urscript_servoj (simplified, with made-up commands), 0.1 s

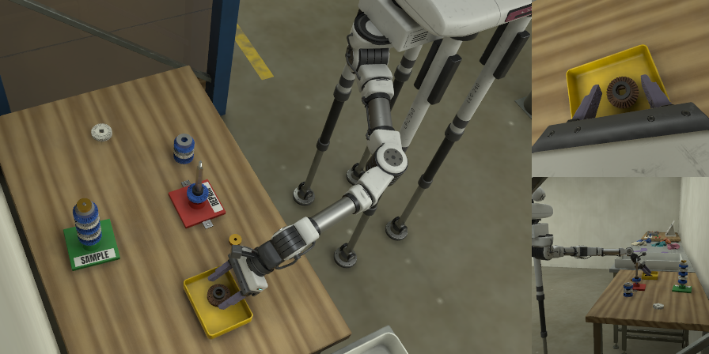R joints -71 82 86 63 84 47 21, 898 390 37, 70 -9 -71, -13 -99 0, 69. Torso joints 571. Camera 1291 928 1457, -38 -45 -81, -86 49 14
servoj([-1.2382, 1.4291, 1.5055, 1.1026, 1.4624, 0.8140, 0.3746])
rq_move(96)
set_torso([0.571])

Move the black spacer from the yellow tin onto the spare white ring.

rq_move(161)
